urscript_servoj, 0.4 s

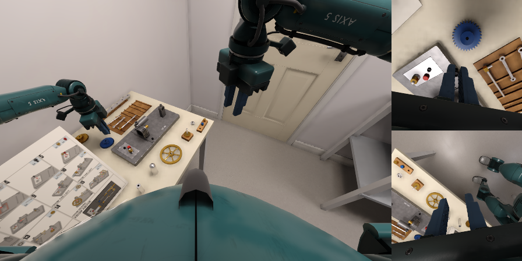R joints 101 33 -83 109 -76 99 -40, 395 -93 343, -1 0 -100, -88 -47 1, 28. L joints 79 55 -99 72 -87 70 121, 519 388 98, 1 -7 -100, 97 25 -1, 8. Torso joints 489. Base. Head 0 50. Camera 106 0 592, 64 0 -77, 0 -100 0
servoj([1.7600, 0.5676, -1.4401, 1.9013, -1.3323, 1.7335, -0.6952]) # right
rq_move(191) # right
servoj([1.3748, 0.9520, -1.7193, 1.2490, -1.5104, 1.2163, 2.1065]) # left
rq_move(237) # left
set_torso([0.489])
set_base([0.000, 0.000, 0.0000])
set_head([0.0010, 0.8741])

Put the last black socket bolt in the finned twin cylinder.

servoj([1.7602, 0.5668, -1.4398, 1.9020, -1.3315, 1.7332, -0.6936]) # right
servoj([1.3383, 0.6803, -1.7001, 1.0072, -1.5103, 1.2006, 2.2302]) # left
rq_move(255) # left
